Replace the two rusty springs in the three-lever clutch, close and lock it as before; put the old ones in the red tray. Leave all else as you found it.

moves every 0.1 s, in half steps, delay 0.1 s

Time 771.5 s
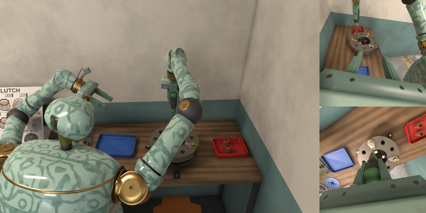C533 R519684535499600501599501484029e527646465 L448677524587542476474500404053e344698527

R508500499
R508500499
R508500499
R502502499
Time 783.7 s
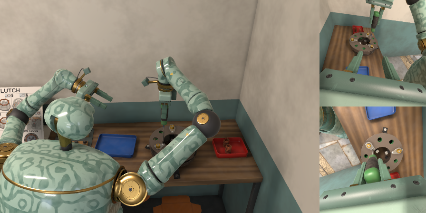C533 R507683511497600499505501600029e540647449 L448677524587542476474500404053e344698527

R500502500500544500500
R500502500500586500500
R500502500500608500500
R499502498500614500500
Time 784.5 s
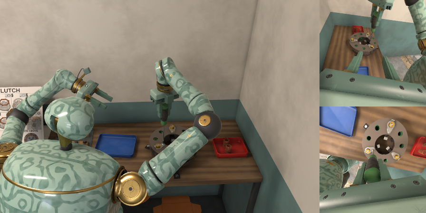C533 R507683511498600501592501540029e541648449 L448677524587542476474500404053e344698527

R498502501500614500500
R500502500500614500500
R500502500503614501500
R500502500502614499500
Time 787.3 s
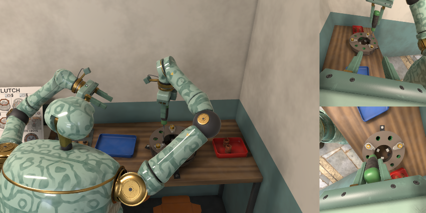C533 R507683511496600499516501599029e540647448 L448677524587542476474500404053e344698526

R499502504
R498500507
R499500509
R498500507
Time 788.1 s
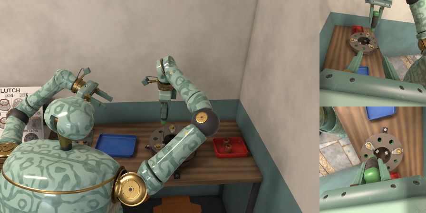C533 R507684511496600499505501600029e540647449 L448677524587542476474500404053e344698526

hold
R500502500500544500500
R500502500500590500500
R499502498500612500500
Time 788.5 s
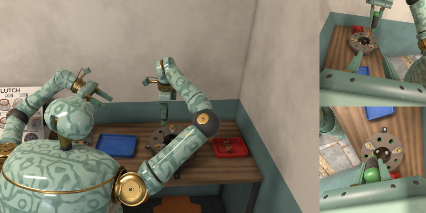C533 R507684511497600499516501599029e540647449 L448677524587542476474500404053e344698526

R499502498500614500500e501500497
R497502499500614500500
R498502501500614500500
R498502501500614500500
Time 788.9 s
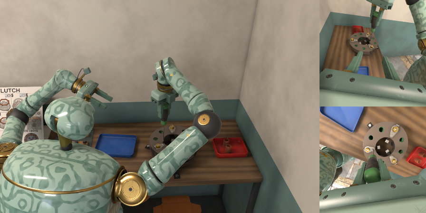C533 R507684511498600501582501557029e540647449 L448677524587542476474500404053e344698527

R500502500500614500500
R500502500500614500500
R500502500500614500500
R500502500500614500500
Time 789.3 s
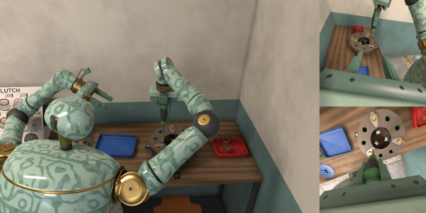C533 R507684511500600501598500480029e540648450 L448677524587542476474500404053e344698527

R499502498501616502500
R500502500501616502500
R498502501500614500500
R498502501500614500500
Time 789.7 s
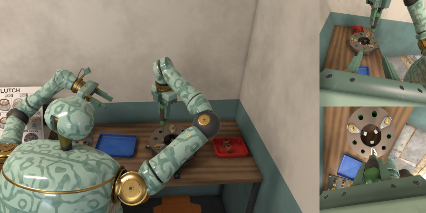C533 R507684511502600500552499415029e540649451 L448677524587542476474500404053e344698527

R500500500503604501500
R500496500
R500490500501500502500
R499490498501446502500
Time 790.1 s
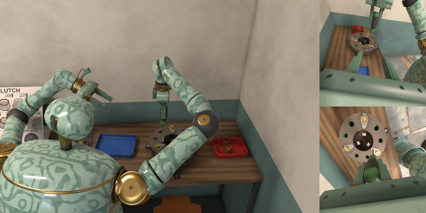C533 R507684511502600498490498401029e540651453 L448677524587542476474500404053e344698527

R499494496503410501500
R501498496502396499500
R501498497500392500500
R499498498500392500500
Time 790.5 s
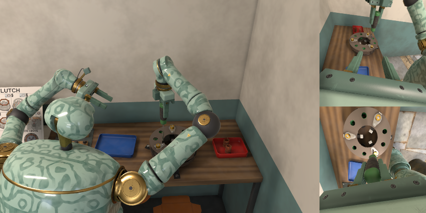C533 R507683511502600500552499414029e540649451 L448677524587542476474500404053e344698527

R499498498500392500500
R500498500502392499500
R500498500500392500500
R500500500500392500500
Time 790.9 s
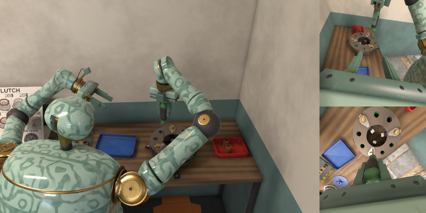C533 R507683511500600501594500467029e540648450 L448677524587542476474500404053e344698527

R500500500500392500500
R500498500500392500500
R497498499500392500500
R497498499500392500500
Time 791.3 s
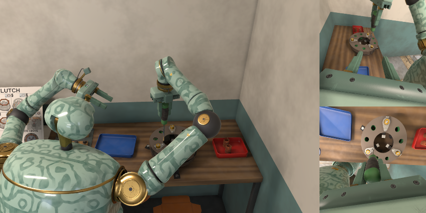C533 R508683512498600501590501543029e540647449 L448677524587542476474500404053e344698527

R499498498500390500500
R500498500500390500500
R500500500500398500500
R497502499500436500500
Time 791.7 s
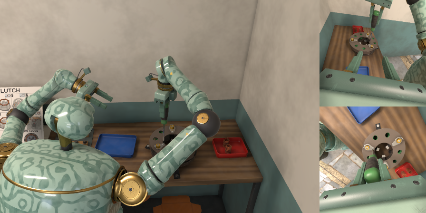C533 R507683512497600499524501597029e539646449 L448677524587542476474500404053e344698527

R499502496501476502500
R499500492
R501500489500500500500
R501500489
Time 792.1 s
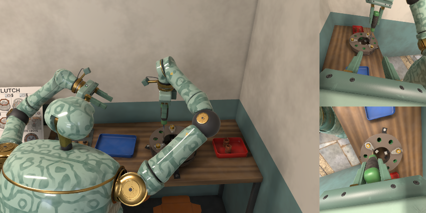C533 R507683511496600500505501600029e539646448 L448677524587542476474500404053e344698527

R499500492
R499502498
R499504504
R499504504
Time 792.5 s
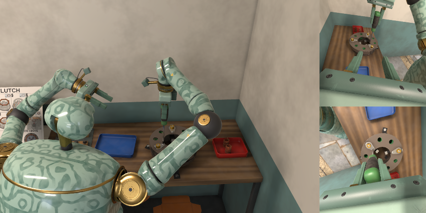C533 R507683510497600501505500600029e540647448 L448677524587542476474500404053e344698527

hold
hold
R500502500500544500500
R498502501500590500500
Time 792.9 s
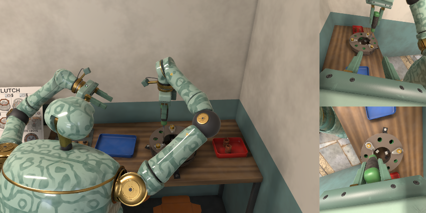C533 R507684511497600499505501600029e540646449 L448677524587542476474500404053e344698527

R498502501500612500500
R499502498500614500500
R500502500501614502500
R500502500500614500500e502502499
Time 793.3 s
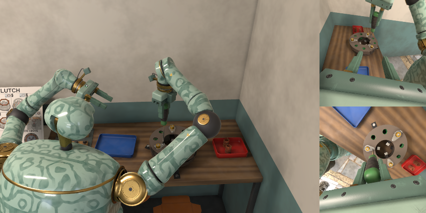C533 R507684511498600500569501572029e540648449 L448677524587542476474500404053e344698526

R498502501500614500500
R497502499500614500500
R498502501500614500500
R500502500501614502500
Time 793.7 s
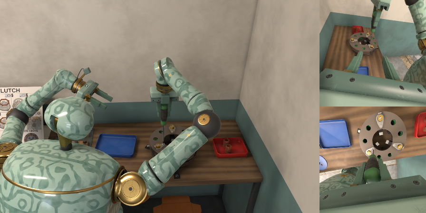C533 R507684511500600501600500500029e540648450 L448677524587542476474500404053e344698526

R500502500501614502500
R500502500503614501500
R498502501500614500500
R498502501500614500500
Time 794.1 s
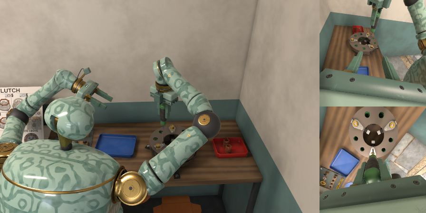C533 R507684511501600500568499427029e540649451 L448677524587542476474500404053e344698526

R500502500501614502500
R500500500503604501500
R500496500503556501500
R498492501501498502500
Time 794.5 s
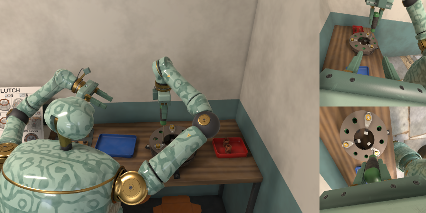C533 R507684511502600498496498400029e540651453 L448677524587542476474500404053e344698526

R498490501501446502500
R496492501502410499500
R498498501502394499500
R497500499500392500500
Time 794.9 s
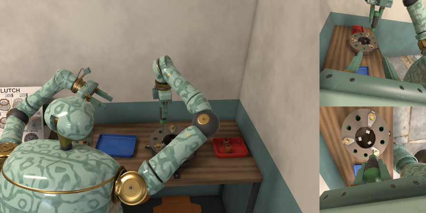C533 R507683512502600499525499403029e540649452 L448677524587542476474500404053e344698526

R499498496500392500500
R499498496500392500500
R499498496500392500500
R499498496501392502500
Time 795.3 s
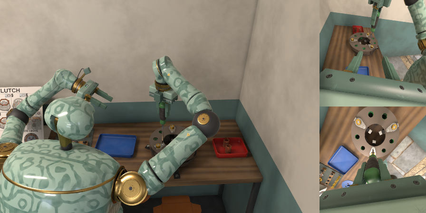C533 R507683512501600501586500449029e540648451 L448677524587542476474500404053e344698526

R499498496501392502500
R501498496500392500500
R501500496500392500500
R501498497500392500500
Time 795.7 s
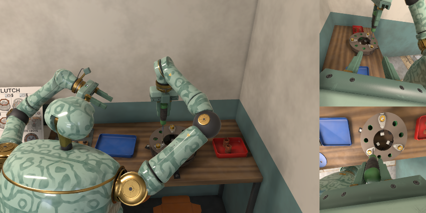C533 R507683511499600501597501524029e540648449 L448677524587542476474500404053e344698526

R501498497500392500500
R501498497500392500500
R501500497500392500500
R503500497500398500500
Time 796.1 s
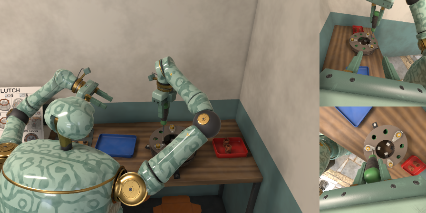C533 R507683511497600500543502590029e540646448 L448677524587542476474500404053e344698526

R502502499500434500500
hold
R499500504500496500500
R498500507
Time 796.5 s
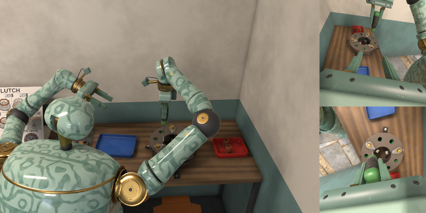C533 R507683511497600499505502600029e539646449 L448677524587542476474500404053e344698526

R498500507
R498500507
R500502500
R500504494
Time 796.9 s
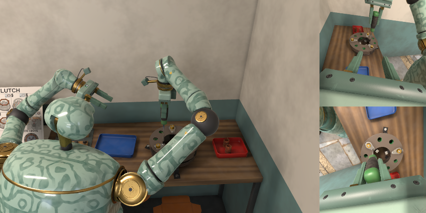C533 R507683512497600497505503600029e538646450 L448677524587542476474500404053e344698526

hold
R501502496
hold
hold
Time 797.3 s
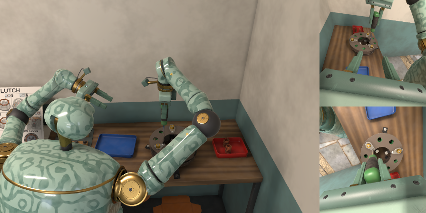C533 R507684511497600499505501600029e539646449 L448677524587542476474500404053e344698526

R499502498500544500500
R499502498500590500500
R500502500501612502500e504504499
R500502500501614502500
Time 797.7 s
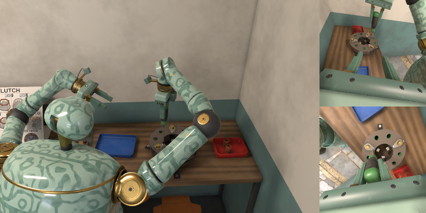C533 R507684511497600500544501590029e540647449 L448677524587542476474500404053e344698526

R498502501500614500500
R498502501500614500500
R498502501500614500500
R499502498503614501500
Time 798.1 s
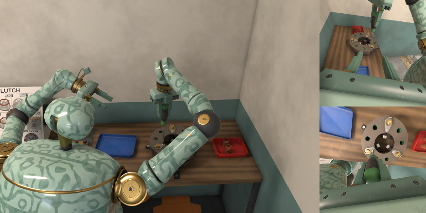C533 R507684511499600501595501530029e540647449 L448677524587542476474500404053e344698526

R499502498503614501500
R498502501501614502500
R499502503500614500500
R498502501500614500500
